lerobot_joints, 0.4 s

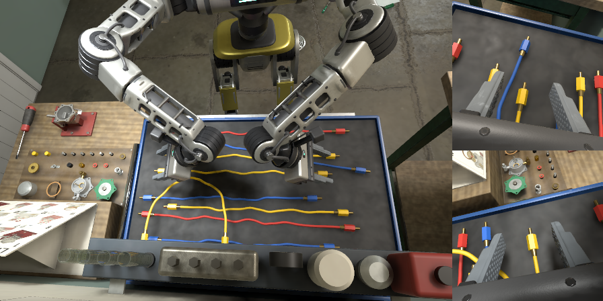R joints 110 24 -124 87 87 -108 -31, 477 -281 60, -7 -74 -67, -100 9 0, 60. L joints 107 -1 -123 67 91 -107 -38, 518 140 62, 7 74 -67, 100 -10 0, 60. Torso joints 428. Base. Camera 735 -30 748, -38 -10 -92, 4 99 -12
{"right_j1.pos": 110.2, "right_j2.pos": 24.2, "right_j3.pos": -124.3, "right_j4.pos": 87.1, "right_j5.pos": 87.1, "right_j6.pos": -108.4, "right_j7.pos": -30.6, "right_grip.pos": 54, "left_j1.pos": 106.8, "left_j2.pos": -0.7, "left_j3.pos": -123.1, "left_j4.pos": 66.5, "left_j5.pos": 91.3, "left_j6.pos": -107.0, "left_j7.pos": -38.2, "left_grip.pos": 54, "t1.pos": 427.7, "forward.pos": 0.0, "left.pos": 0.0, "turn_left.pos": 0.0}

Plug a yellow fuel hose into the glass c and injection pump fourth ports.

{"right_j1.pos": 108.4, "right_j2.pos": 24.2, "right_j3.pos": -124.8, "right_j4.pos": 87.0, "right_j5.pos": 86.0, "right_j6.pos": -107.2, "right_j7.pos": -29.7, "right_grip.pos": 24, "left_j1.pos": 105.1, "left_j2.pos": -1.0, "left_j3.pos": -123.4, "left_j4.pos": 66.5, "left_j5.pos": 90.3, "left_j6.pos": -106.0, "left_j7.pos": -37.4, "left_grip.pos": 24, "t1.pos": 427.6, "forward.pos": 0.1, "left.pos": 0.0, "turn_left.pos": 0.0}
